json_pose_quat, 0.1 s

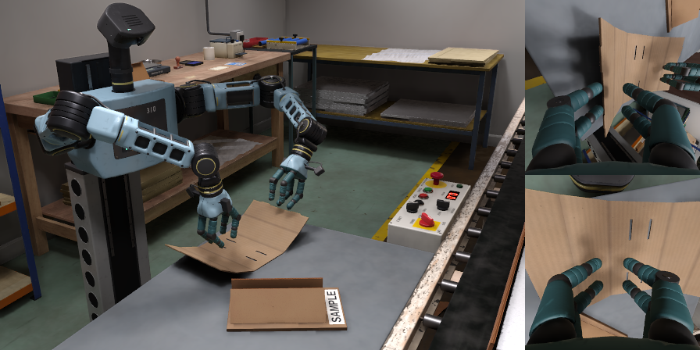R 496 -59 70, 0 19 -98, -1 98 19, 28, tips 19 -22 131, 19 22 131, -19 23 131, -19 -22 131. L 497 181 87, 0 -64 -77, 0 -77 64, 26, tips 18 21 131, 19 -21 131, -19 -21 131, -19 21 131. Base. Camera 1392 -912 708, -62 70 -36, 75 66 -2
{"right": {"position": [0.496, -0.059, 0.070], "rotation": [0.001, 0.004, -0.995, -0.096], "gripper": 0.028, "thumb": [0.019, -0.022, 0.131], "index": [0.019, 0.022, 0.131], "middle": [-0.019, 0.023, 0.131], "ring": [-0.019, -0.022, 0.131]}, "left": {"position": [0.497, 0.181, 0.087], "rotation": [0.339, 0.941, 0.001, -0.001], "gripper": 0.026, "thumb": [0.018, 0.021, 0.131], "index": [0.019, -0.021, 0.131], "middle": [-0.019, -0.021, 0.131], "ring": [-0.019, 0.021, 0.131]}, "base": [0.000, 0.000, 0.000]}

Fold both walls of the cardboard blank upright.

{"right": {"position": [0.496, -0.111, 0.089], "rotation": [0.004, 0.004, -0.982, -0.191], "gripper": 0.027, "middle": [-0.019, 0.022, 0.131], "ring": [-0.019, -0.021, 0.131]}, "left": {"rotation": [0.335, 0.942, 0.000, 0.002], "index": [0.019, -0.021, 0.132], "middle": [-0.019, -0.021, 0.132], "ring": [-0.019, 0.022, 0.131]}}
